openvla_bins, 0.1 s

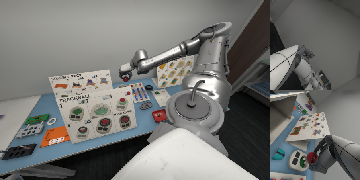R -76 -96 727, -4 48 87, -100 -8 0, 25, tips 14 22 134, 16 79 135, 7 48 68, -11 47 60. L -579 157 14, -94 -17 30, 34 -65 68, 104, tips 9 10 133, 25 -112 135, 6 -113 135, -11 -113 131. Base. Head -46 43. Camera 637, 0 -72 -69

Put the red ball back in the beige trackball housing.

126 129 146 130 125 123 24 128 128 128 128 128 128 128 128 128 128 128 128 128 128 128 128 128 128 255 128 128 128 128 128 128 128 128 128 128 128 128 128 128 128 128 128
